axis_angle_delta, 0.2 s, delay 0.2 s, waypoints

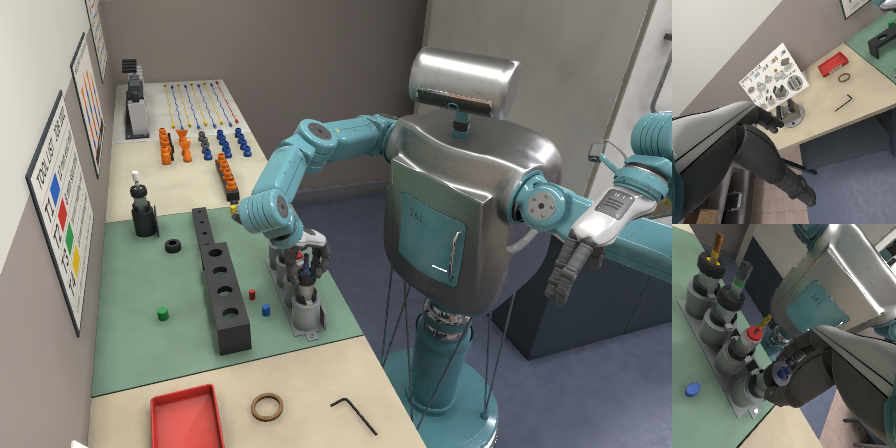R 499 -30 985, 0 0 -100, -100 -6 0, 37, tips 15 19 125, 24 72 126, 7 71 126. L 338 412 1181, 0 0 -100, -100 0 0, 96, tips 15 12 123, 21 -106 124, 4 -106 125. Base. Camera 980 618 1604, -56 -65 -52, -77 63 4

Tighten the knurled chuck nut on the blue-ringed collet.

right position: 0.1 -0.1 -0.1; rotation: -0.01 -0.01 -1.00 40.3; gripper: 2.0; thumb: 0.3 2.5 -0.6; index: -0.2 -1.2 -0.3; middle: -0.1 -1.3 -0.5
left position: 0.0 0.0 0.0; rotation: -0.82 -0.48 0.30 0.1
base: 0.0 0.0 0.0
